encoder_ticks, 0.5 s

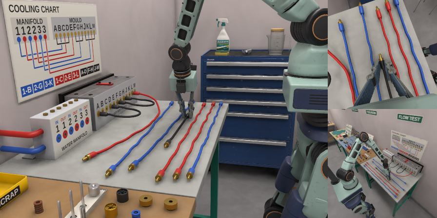R joints -22 48 -32 116 8 21 83, 453 -131 24, -1 -35 -94, -100 2 1, 16. Torso joints 433. Base. Camera 185 1081 398, 28 -92 -28, -96 -28 -3
1795,2595,1685,3369,2136,2290,2998,16,433,0,0,2048

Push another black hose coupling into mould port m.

1785,2510,1666,3394,2074,2318,2960,0,432,0,0,2048
